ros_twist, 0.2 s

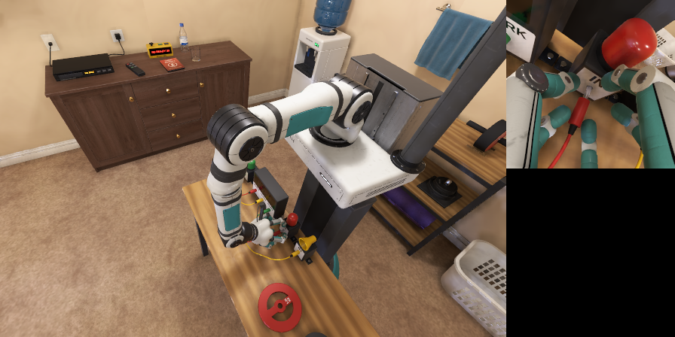R 221 61 65, -81 -6 -58, 11 96 -25, 46, tips 0 -31 146, 29 -9 146, 18 25 146, -20 24 145, -31 -7 145. Base. Camera 555 425 931, -32 -60 -73, -91 41 6

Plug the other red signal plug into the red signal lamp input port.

twist: {linear: {x: 0.000, y: 0.000, z: 0.000}, angular: {x: 0.00, y: 0.00, z: 0.00}}
gripper: {position: 0.047}
thumb: {thumb_x: 0.000, thumb_y: 0.000, thumb_z: 0.000}
index: {index_x: 0.000, index_y: 0.000, index_z: 0.000}
middle: {middle_x: 0.000, middle_y: 0.000, middle_z: 0.000}
ring: {ring_x: 0.005, ring_y: 0.001, ring_z: 0.001}
little: {little_x: 0.007, little_y: -0.003, little_z: 0.002}
cmd_vel: {linear: {x: 0.000, y: 0.000}, angular: {z: 0.00}}
